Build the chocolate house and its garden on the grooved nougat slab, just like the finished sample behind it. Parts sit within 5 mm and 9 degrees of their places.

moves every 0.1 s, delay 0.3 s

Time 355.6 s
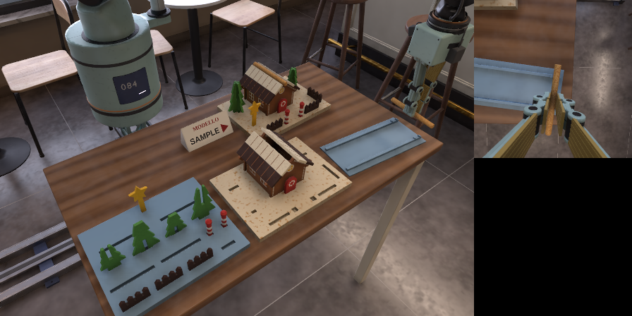C546 R626658456501600500588499547013e524529498

R461486482501499500500
R454489479501498501500
R450491478
R450493477500498501500
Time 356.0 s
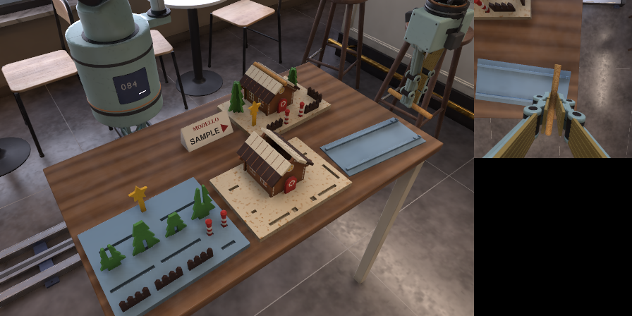C546 R616650452501600500588499547013e516518496

R449494477
R449495476500498502500
R449496476
R450497477500498502500
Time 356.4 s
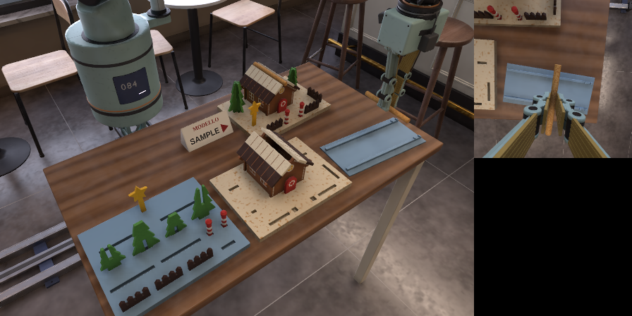C546 R596647443502600500587498550013e504504491

R450497477500498502500
R450497477500498502500
R450497477500498502500
R449497477500498502500
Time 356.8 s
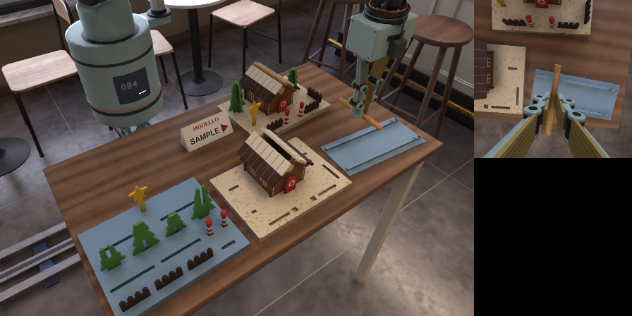C546 R575646434502600500585498552013e491494486

R450497477500498502500
R450499477500498502500
R450498477
R451499477500499502500
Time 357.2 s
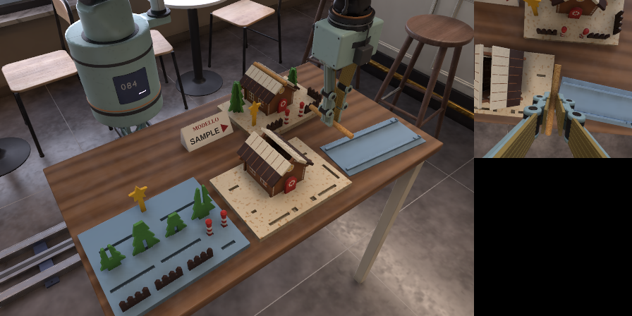C546 R554645424502600500584498554013e480487481

R455499479500499502500
R459500481
R469500485
R478501490
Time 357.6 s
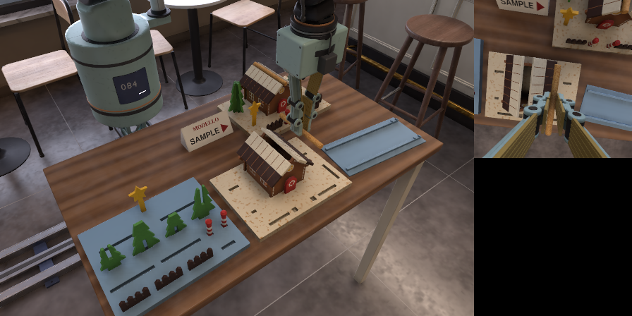C546 R534644415502600501583498556013e468482477

R488503494
R494503497
R499503499
hold
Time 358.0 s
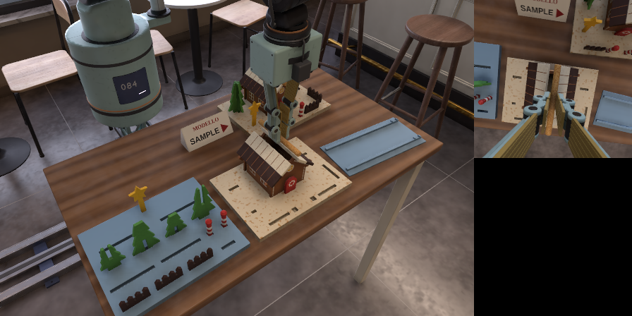C546 R524645411501600501583499556013e463481474

hold
R500500500
hold
hold
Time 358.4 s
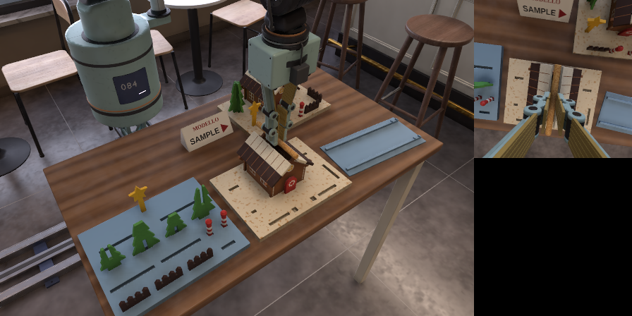C546 R523646411500600501583500556013e464481473

hold
R500502500
R501504500
R501506501500499500500
R500507501
R499507500
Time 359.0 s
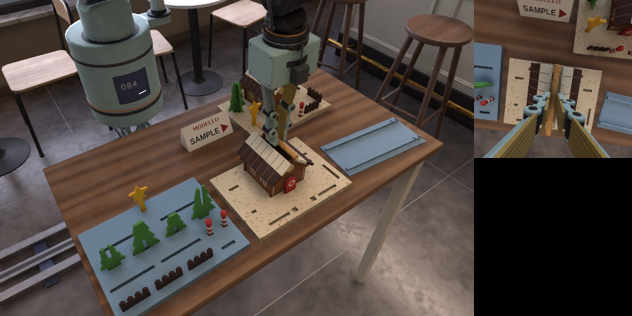C546 R523647411500600501583500556013e464482473

R500505500
R500502500
hold
R500501500
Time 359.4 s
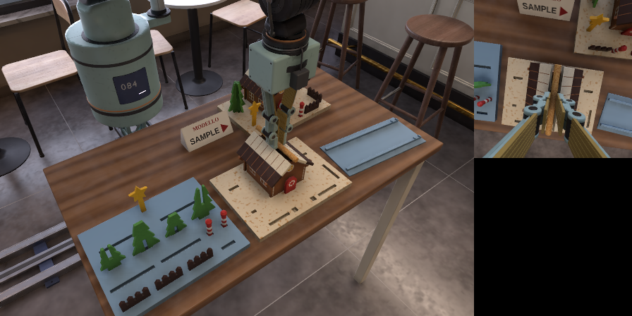C546 R523649411500600501582500557013e465483472

R500501500
hold
hold
R500500500499500500504
hold
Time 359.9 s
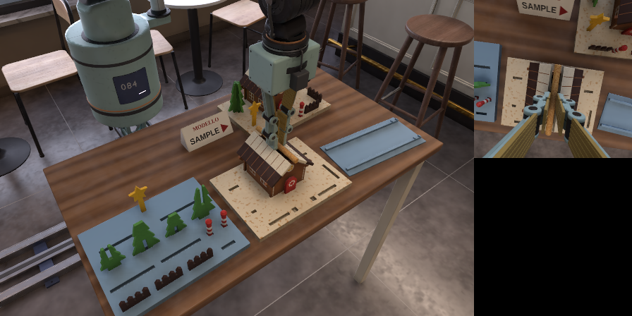C546 R523649411500600501582500557013e465483472

hold
hold
hold
hold
R500496500
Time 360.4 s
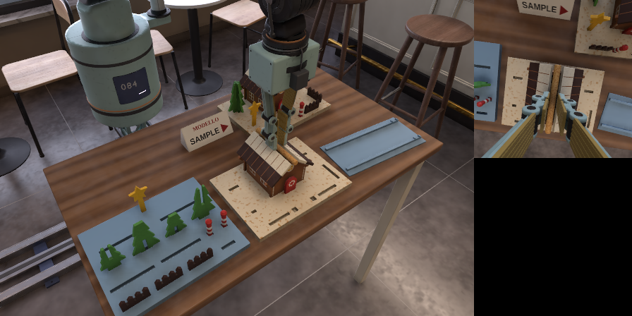C546 R523649411500600500582500557017e465483473

R500491500
R499482499500499500500
R497477498501496500505
R494473496501491500500
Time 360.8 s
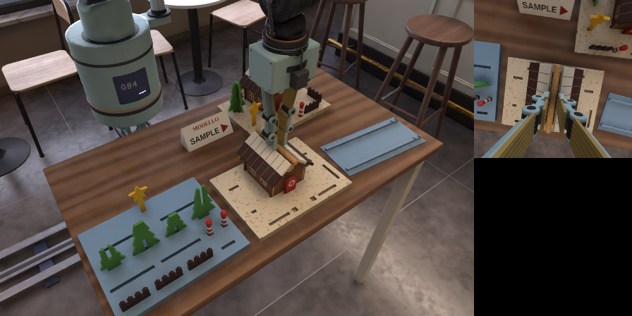C546 R523648411500600500582500557017e465482473

R491475493500487500500
R488480490500483500500
R484486488500481500500
R482493486501480500500
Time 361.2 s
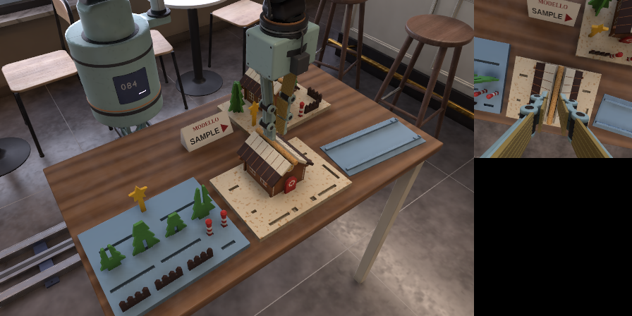C546 R521638409500600500575500566022e460477476

R481496486501480501500
R482499485500479501500
R482502485500480501500
R481504486500480500500
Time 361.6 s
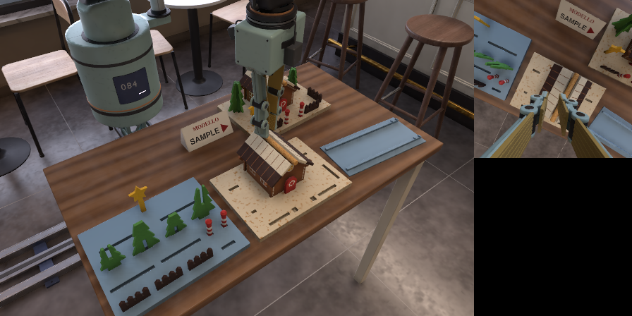C546 R514634404501600501554499584022e455475475

R481505486499480500500
R481506486499480500500
R483506486499480501500
R482507485500480501500
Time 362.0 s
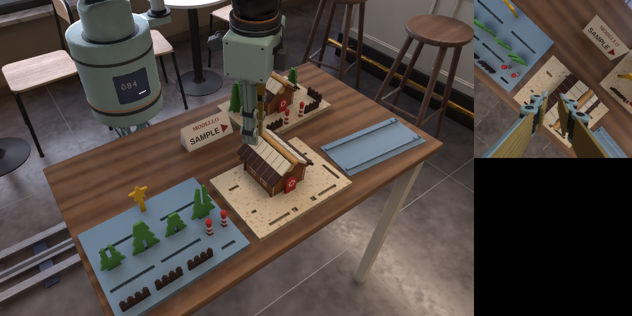C546 R506635398501600501527499596022e451476471

R483508487500480501500
R482508486499480500500
R482508486499480500500
R482507487499480500500
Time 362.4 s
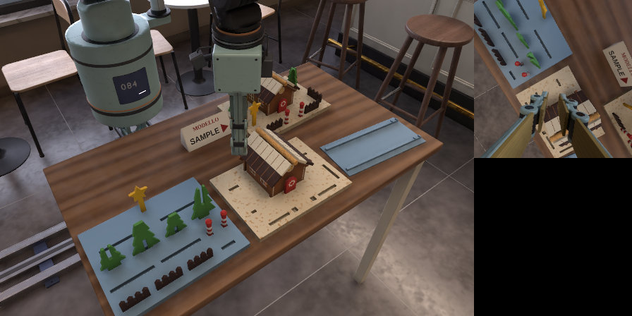C546 R499638393500600501498499600022e448478467

R482508486500480501500
R482508486500480501500
R482508485499481500500
R481509485499483500500
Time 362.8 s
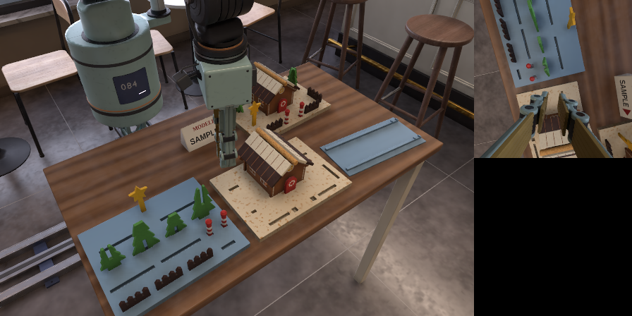C546 R492641387500600501469499595022e445479462

R480509486499486500500
R482509486499490501500
R485507489499495501500
R491504492499498501500
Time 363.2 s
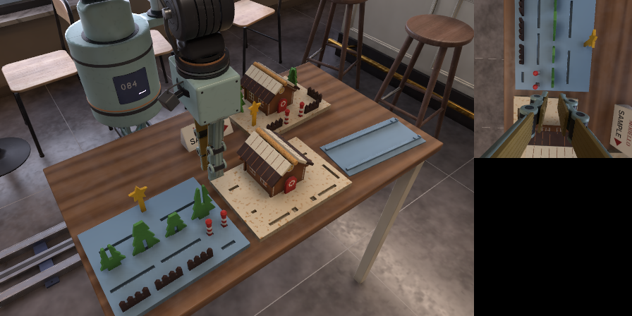C546 R484645381500600501447499585022e442481457

R494502495
R497501498500500500500
hold
hold
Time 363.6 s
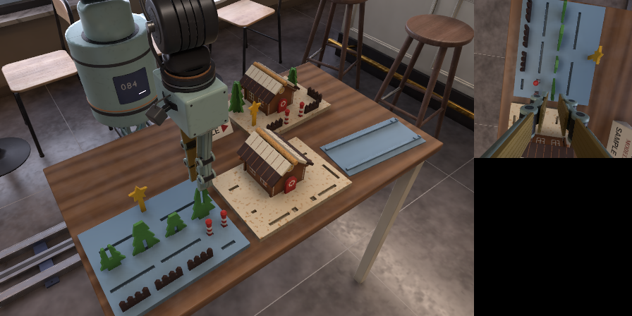C546 R479647377500600500442499582022e440483455

hold
R501501501
R501503501
R501508500499500500500
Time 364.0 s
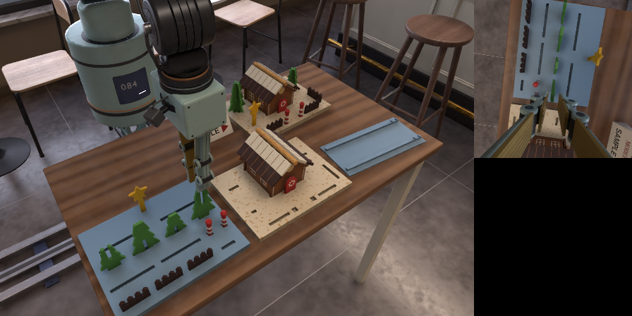C546 R479647377500600501442499582022e440483455

R500514500
R500521500
R500524500
R500522500
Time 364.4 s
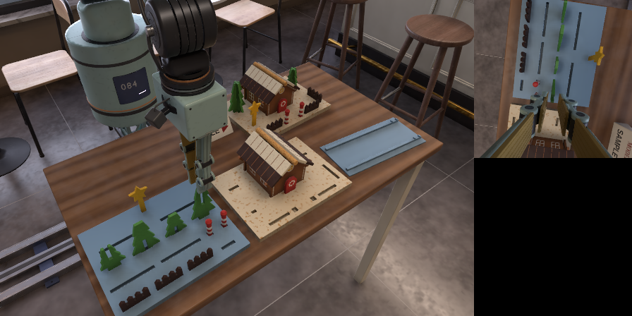C546 R479650378500600500442500582022e441484454

R500517500
R500511500
R500507500
hold
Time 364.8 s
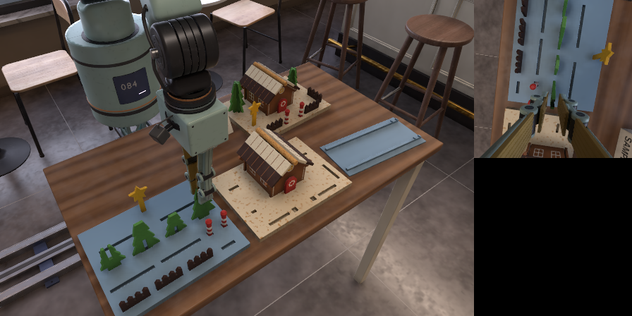C546 R479659378500600500442500582022e443488450

R500502500
hold
R500500500500500500485
hold
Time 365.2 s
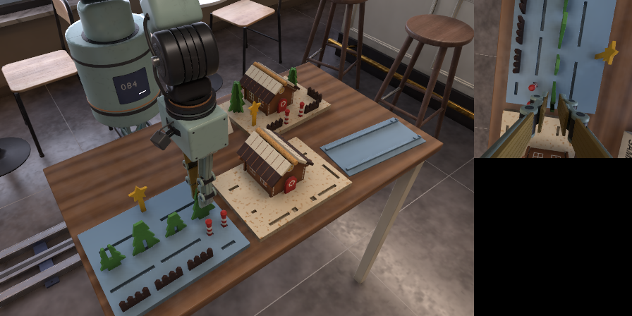C546 R479661378500600500442500582022e443489449

R500500500
hold
hold
R500500500500500500497
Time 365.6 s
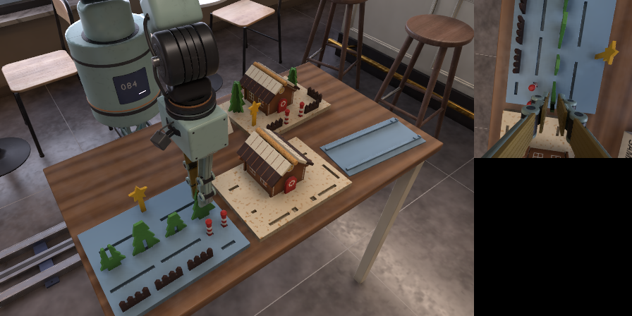C546 R479661378500600500442500582006e443489449

hold
hold
R500497500
R500492500
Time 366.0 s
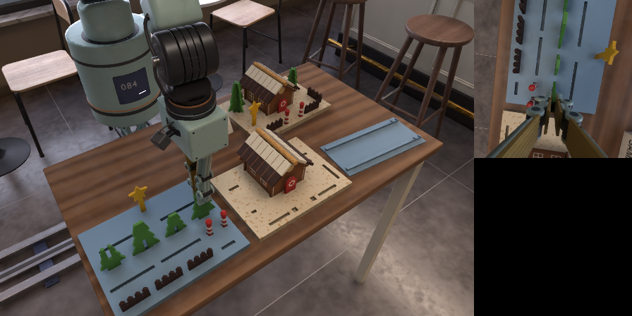C546 R479661378500600500442500582006e443489449

R500486500
R501482501
R503485506500500499500
R507489513500500497500
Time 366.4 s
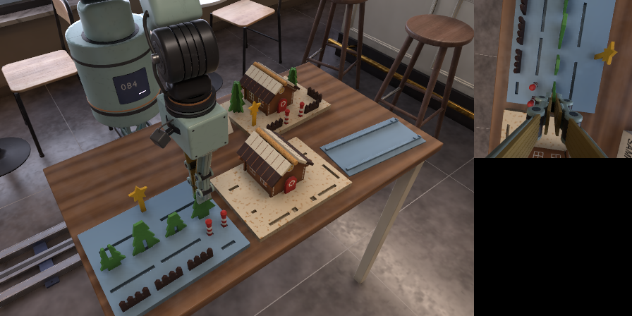C546 R479658378500600500442500582005e442488450

R516494527501501492500
R524495540501501486500
R525499544501501485500
R522501538501501487500
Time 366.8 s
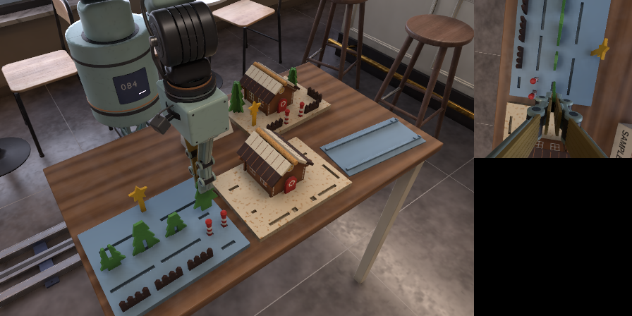C546 R483653383505600500443503582005e441483455

R515504525502500491500
R508505513
R502507504
R501510501
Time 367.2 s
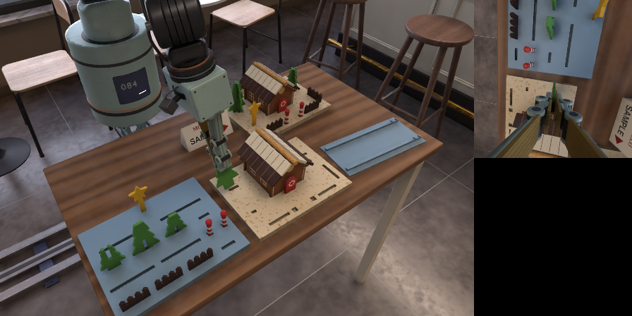C546 R492653398521598499445513583005e440477462

R500508500
R500504499
R500501500
hold
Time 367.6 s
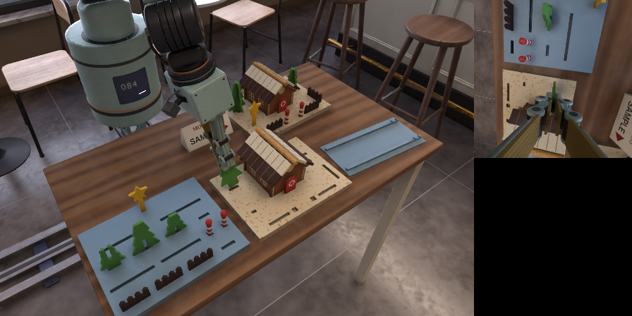C546 R492657399522598500445512583005e440479460

hold
R500501500
R501503500
R501505500
R500504501
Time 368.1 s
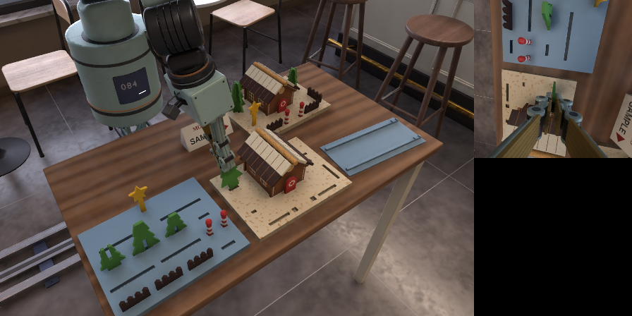C546 R492657399522597500445512583005e440479460

R499502501
R498501500
R498501498500501501500
R500501499500501503500
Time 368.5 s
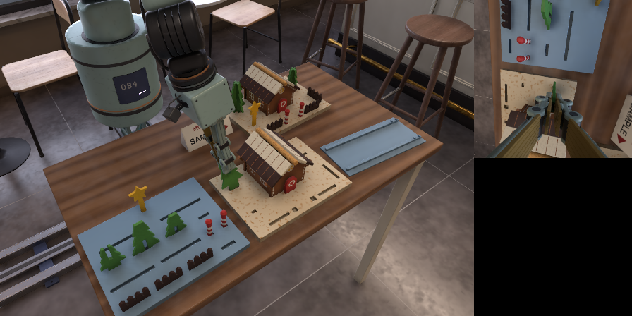C546 R492658399522597501445512583005e441480459

R504501500500500506500
R506501500499500508500
R506501500499500508500
R505501500499500507500
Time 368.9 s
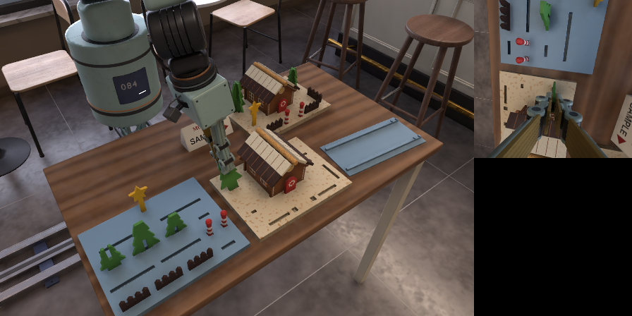C546 R493659399519598501445510583005e443480459

R505502500499500506500
R506502500499500506500
R506502500499500507500
R505502499500500506500
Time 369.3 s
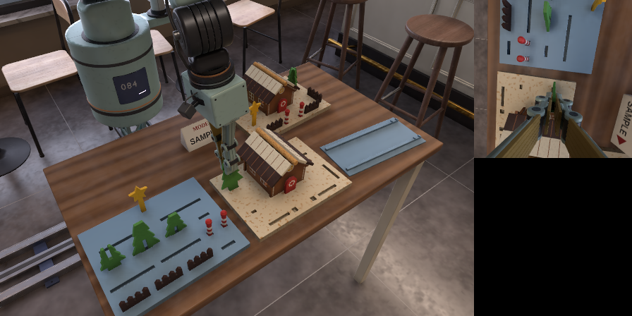C546 R495659399508600500444505583005e449482460

R504503500500500504500
R502503500500500502500
hold
hold
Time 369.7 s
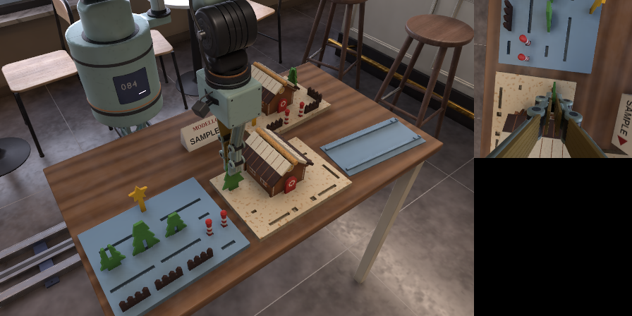C546 R497660399500600500444500583005e454485461

hold
R500500500500500500516
hold
hold
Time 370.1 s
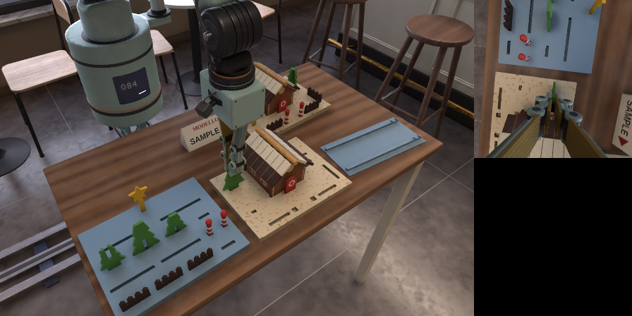C546 R497660399500600499444500583005e454485461

hold
hold
hold
hold
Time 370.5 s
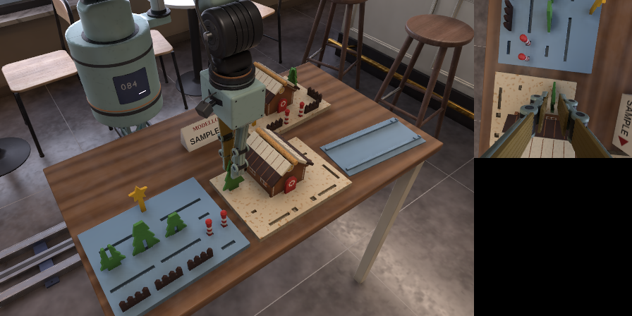C546 R497661399499600500444500583022e454485461

hold
hold
hold
R500497501
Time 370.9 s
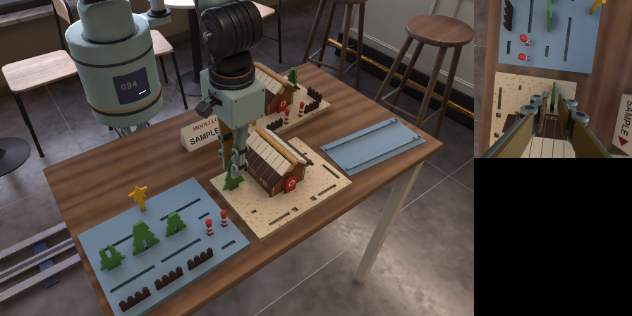C546 R497660399499600500444500583022e454485461

R500492501
R500484500
R500477500
R500472500
R499470499
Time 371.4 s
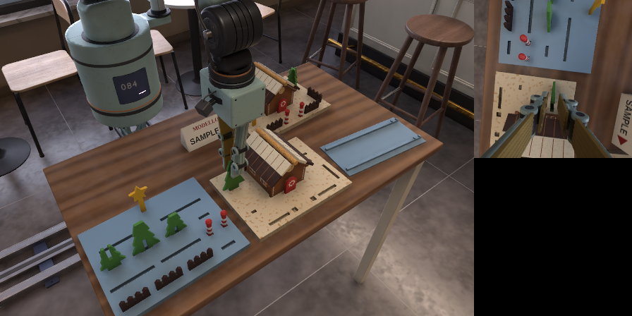C546 R497658399499600499444500583022e453483462

R495477495
R489485490
R479492480
R469495470
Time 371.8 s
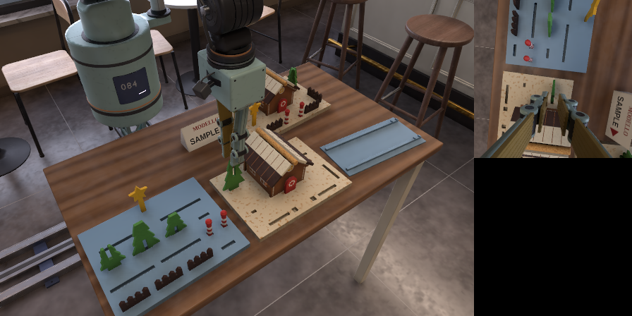C546 R497647399500600499444501583022e449477467

R462499464501499500500
R460503463
R459506463500499500500
R459508462
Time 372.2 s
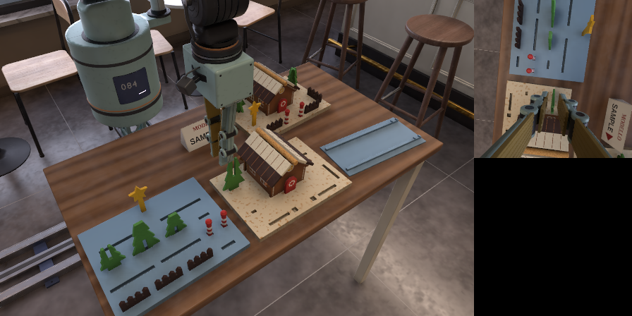C546 R487644390500600500444500583022e442478462

R460508462
R461509463
R465507468
R470506473498499501500
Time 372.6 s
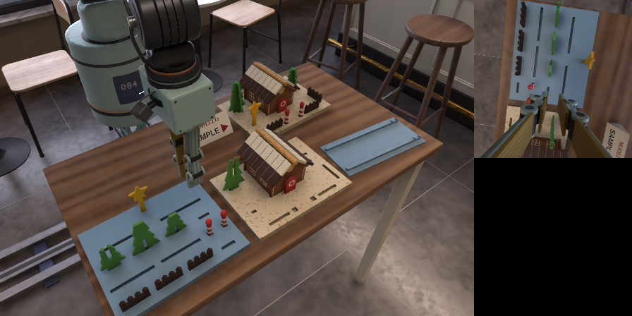C546 R470646375501600501443499582022e433482452

R478504480
R485503486
R491502491
R495501495
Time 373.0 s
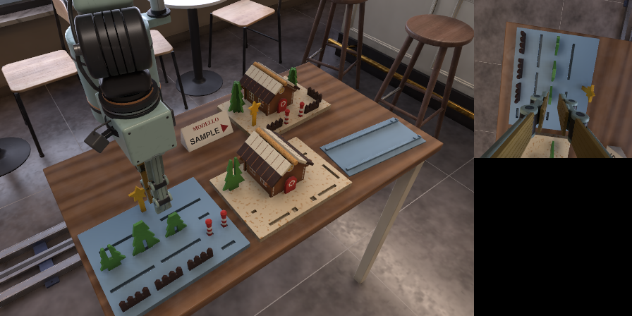C546 R457649362501600501442500582022e426486445

hold
hold
hold
hold
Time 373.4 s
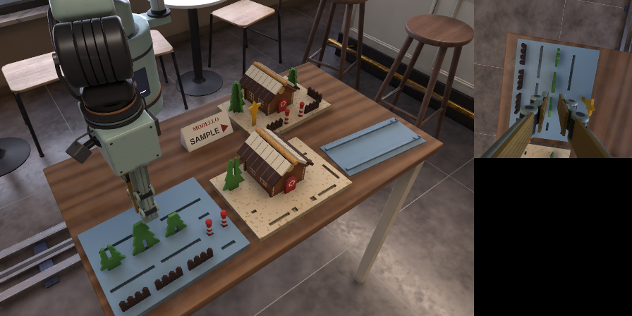C546 R453649359500600500442500582022e425487444

R500502500
R500504499
R500510499
R500516500
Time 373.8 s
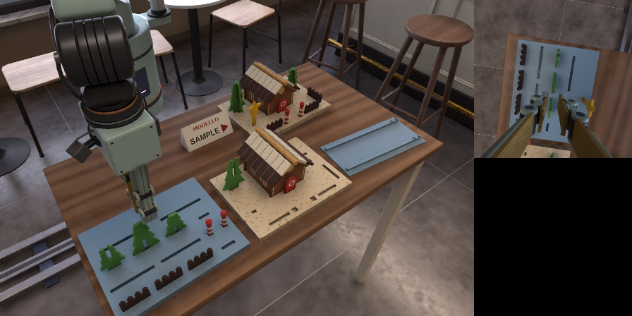C546 R453649359500600500442500582022e425487444

R500522500500501500500
R500524500
R500522500
R500517500
